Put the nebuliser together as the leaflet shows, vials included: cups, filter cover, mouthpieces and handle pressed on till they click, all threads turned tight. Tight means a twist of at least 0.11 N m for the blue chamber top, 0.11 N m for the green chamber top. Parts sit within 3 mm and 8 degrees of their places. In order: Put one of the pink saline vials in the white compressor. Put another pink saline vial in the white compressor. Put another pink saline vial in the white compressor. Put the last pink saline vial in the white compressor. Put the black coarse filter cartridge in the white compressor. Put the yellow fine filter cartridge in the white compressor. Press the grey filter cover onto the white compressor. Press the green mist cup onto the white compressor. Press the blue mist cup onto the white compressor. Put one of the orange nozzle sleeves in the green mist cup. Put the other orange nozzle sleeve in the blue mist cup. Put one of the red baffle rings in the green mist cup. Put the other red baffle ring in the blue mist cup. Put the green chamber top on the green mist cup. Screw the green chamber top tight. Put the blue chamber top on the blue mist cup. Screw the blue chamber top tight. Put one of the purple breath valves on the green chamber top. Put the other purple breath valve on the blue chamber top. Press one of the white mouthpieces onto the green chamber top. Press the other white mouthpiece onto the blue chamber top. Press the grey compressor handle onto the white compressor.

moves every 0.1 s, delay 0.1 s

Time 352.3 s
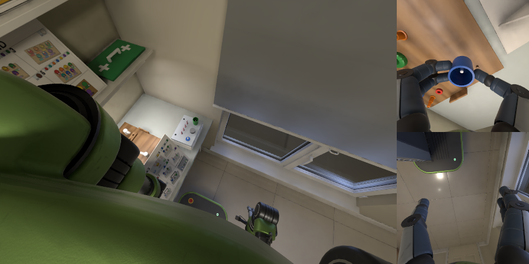C562 R563732237505599510542489590126t500425646i512574647m488574647e535642175 L386737296498600504523504403034t500525629i512475630m488474631e455657268 E525562

L540480574508539497500
L541476573507540496500
L542472572506540495500
L542469571504541494500
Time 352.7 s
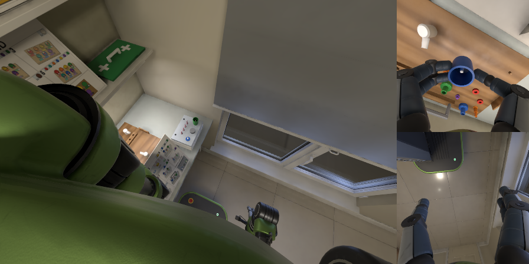C562 R563732237505599510542489590126t500425646i512574647m488574647e535642175 L399731320504599511480511403034t500525629i512475630m488474631e456657268 E525562

L544467569503541494500
L546465566502542495500
L550464563500541496500
L554464560499541497500
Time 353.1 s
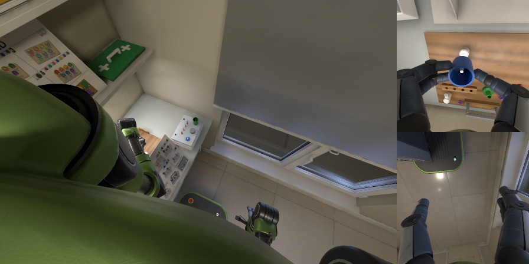C563 R563732237505599510542489590126t500425646i512574647m488574647e535642175 L413720342514599509440515422034t500525629i512475630m488474631e453657274 E525562

L560465556498540498500
L566468551498539500500
L572475543498537502500
L578483536499535504500
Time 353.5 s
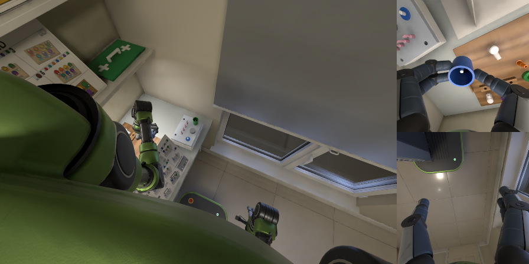C563 R563732237505599510542489590126t500425646i512574647m488574647e535642175 L433710359516599499412514455034t500525629i512475630m488474631e454655284 E525562

L582493525500531506500
L585501516501528508500
L583510504503523508500
L578517494505519507500
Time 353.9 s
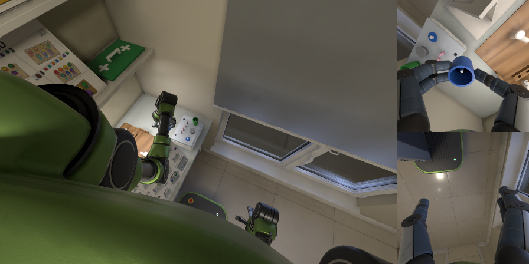C563 R563732237505599510542489590126t500425646i512574647m488574647e535642175 L459708367507600494401506488034t500525629i512475630m488474631e459655288 E525562

L566525487506514505500
L551531484505509503500
L533533486504505501500
L518533489
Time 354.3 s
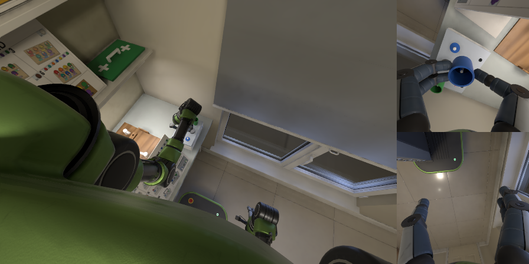C563 R563732237504599510542489590126t500425646i512574647m488574647e534642175 L479715364500600499400500504034t500525629i512475630m488474631e463655285 E525562

L508528494
L503522496t500497499
L501514498t500498500i500502500m500503499
hold
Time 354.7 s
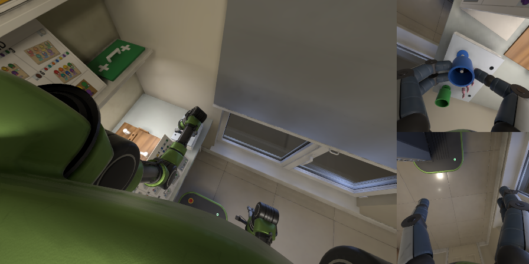C563 R563732237504599510542489590126t500425646i512574647m488574647e534642175 L482724362500600500400500505034t500525629i512475630m488474631e463655285 E525562

hold
Lt500497499i500502499
L499500499
hold
